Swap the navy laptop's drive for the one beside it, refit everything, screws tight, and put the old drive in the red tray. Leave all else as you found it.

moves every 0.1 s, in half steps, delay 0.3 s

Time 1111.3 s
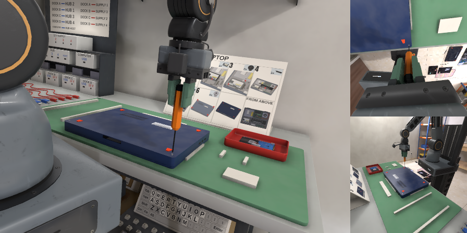C516 R506528370500600500598500480018e460424323

R493500495500378500500
R494500494500378500500
R497498495500376500500
R499498494500376500500
R499500494500376500500
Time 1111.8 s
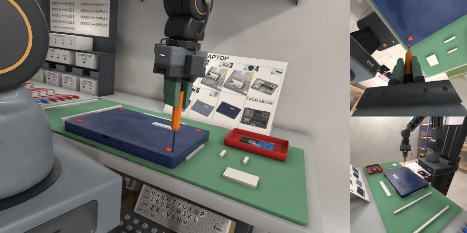C516 R504528369500600500561500579018e459424322

R501500493499378498500
R502500492499378498500
R505500493500378500500
R506500494500376500500
R507500496500376500500
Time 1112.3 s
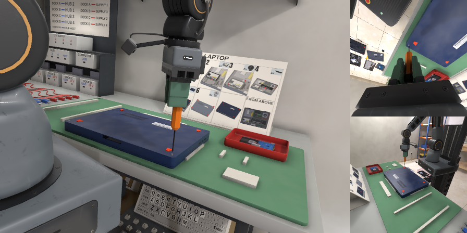C516 R504528367500600500455500590018e458424321

R506500499499376498500
R506500499499378498500
R507500501500378500500
R508500502500378500500
R507500505500376500500
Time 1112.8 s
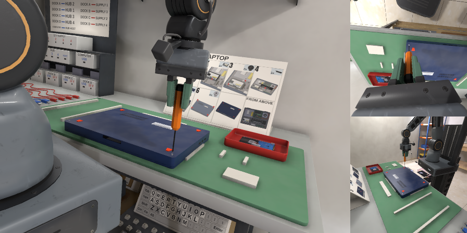C516 R506528366500600500400500499018e458424321

R506500506499376498500
R503500505502376499500
R501500506502378499500
R501500506500378500500
R499500507499376498500
